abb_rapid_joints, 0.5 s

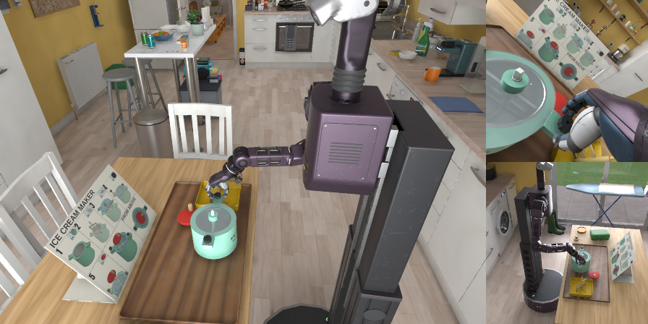R joints -5 31 -9 104 22 -56 11, 426 -247 154, 0 -1 -100, 100 8 0, 35, tips 13 16 104, 20 63 105, 5 64 105, -8 34 53, -19 34 47. Torso joints 853. Base. Camera 164 676 956, 14 -82 -56, -99 -16 -2
MoveAbsJ [-5.2,30.8,-8.5,104.1,22.1,-56.4,11.5], vmax, fine, tool0;
g_MoveTo 35.4;
Set_thumb [12.6,15.8,104.0];
Set_index [19.9,63.5,105.0];
Set_middle [4.9,64.1,105.1];
Set_ring [-8.4,33.9,53.1];
Set_little [-18.5,33.6,47.2];
Set_torso [852.8];
Set_base [0.0,0.0,0.0];

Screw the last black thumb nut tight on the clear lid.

MoveAbsJ [16.5,46.3,-29.6,79.8,85.1,-62.0,-72.2], vmax, fine, tool0;
g_MoveTo 34.5;
Set_thumb [12.5,15.8,104.0];
Set_index [20.1,63.2,105.0];
Set_middle [4.9,62.8,104.9];
Set_ring [-8.4,34.0,55.7];
Set_little [-17.6,33.4,48.8];
Set_base [0.1,-0.1,0.0];
